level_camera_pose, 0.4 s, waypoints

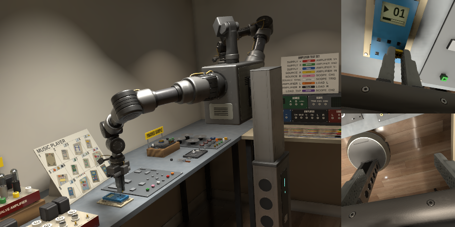R 340 187 2248, 0 100 0, 55 0 84, 110. L -276 572 1494, 1 100 0, 51 -1 86, 11. Base. Camera 623, -2 16 99, 100 9 0
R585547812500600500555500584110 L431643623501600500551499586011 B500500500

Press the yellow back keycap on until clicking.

L425645617500600500551500586006
